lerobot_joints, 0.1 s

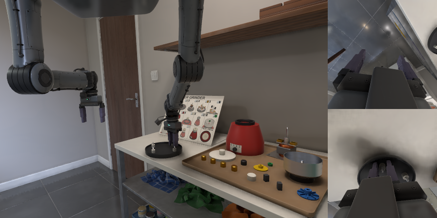R joints 11 -1 -12 56 -2 -67 62, 448 -167 29, 0 0 -100, -74 -67 0, 26. L joints -8 2 -6 104 14 -96 -16, 381 234 189, 0 0 -100, -15 -99 0, 94. Torso joints 711. Base. Camera -559 -178 365, 99 5 -14, 5 -100 -5
{"right_j1.pos": 10.8, "right_j2.pos": -1.3, "right_j3.pos": -11.9, "right_j4.pos": 56.4, "right_j5.pos": -2.0, "right_j6.pos": -67.0, "right_j7.pos": 61.9, "right_grip.pos": 27, "left_j1.pos": -8.4, "left_j2.pos": 2.3, "left_j3.pos": -6.3, "left_j4.pos": 104.1, "left_j5.pos": 14.0, "left_j6.pos": -95.8, "left_j7.pos": -16.2, "left_grip.pos": 100, "t1.pos": 710.7, "forward.pos": 0.0, "left.pos": 0.0, "turn_left.pos": 0.0}

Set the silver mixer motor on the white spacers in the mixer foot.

{"right_j1.pos": 7.7, "right_j2.pos": -0.6, "right_j3.pos": -11.3, "right_j4.pos": 66.1, "right_j5.pos": -2.5, "right_j6.pos": -73.6, "right_j7.pos": 61.3, "right_grip.pos": 51, "left_j1.pos": -8.4, "left_j2.pos": 2.3, "left_j3.pos": -6.3, "left_j4.pos": 104.1, "left_j5.pos": 14.0, "left_j6.pos": -95.8, "left_j7.pos": -16.2, "left_grip.pos": 100, "t1.pos": 710.7, "forward.pos": 0.0, "left.pos": 0.0, "turn_left.pos": 0.0}
